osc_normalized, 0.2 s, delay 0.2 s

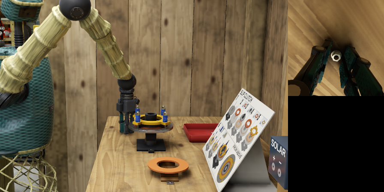R 572 -2 21, 0 0 -100, 67 -74 0, 26. Base. Camera 881 -1688 512, -13 97 -19, 99 14 1

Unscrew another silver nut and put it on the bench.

[0.014, -0.009, 0.196, 0.000, 0.004, -0.038, 0.54, 0.000, 0.000, 0.000]
